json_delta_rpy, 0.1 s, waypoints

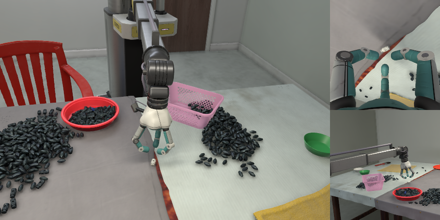R 1033 -320 47, 14 -10 -99, 9 99 -9, 29, tips 0 -23 133, 19 11 132, -19 11 132. Camera 1637 -589 613, -76 38 -53, 42 91 5

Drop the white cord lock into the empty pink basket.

{"arm": {"position": {"x": 0.0, "y": -0.1, "z": -18.8}, "thumb": {"thumb_x": 0.0, "thumb_y": 0.4, "thumb_z": 0.0}, "index": {"index_x": 0.1, "index_y": 0.0, "index_z": -0.1}, "middle": {"middle_x": -0.2, "middle_y": -0.1, "middle_z": 0.2}}}
